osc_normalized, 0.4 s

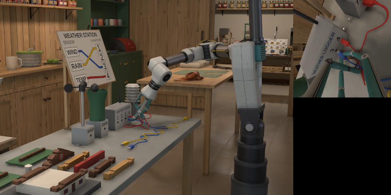R 649 -140 810, 56 5 -83, -83 -2 -56, 40, tips 0 53 154, 12 3 201, -13 3 201. Base. Camera -299 1773 1305, 41 -90 -18, -91 -41 1

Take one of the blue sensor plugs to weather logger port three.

[0.045, 0.004, 0.003, 0.008, -0.004, 0.001, 0.72, 0.000, 0.000, 0.000, 0.000, 0.000, 0.000, 0.000, 0.000, 0.000, 0.000, 0.000, 0.000]
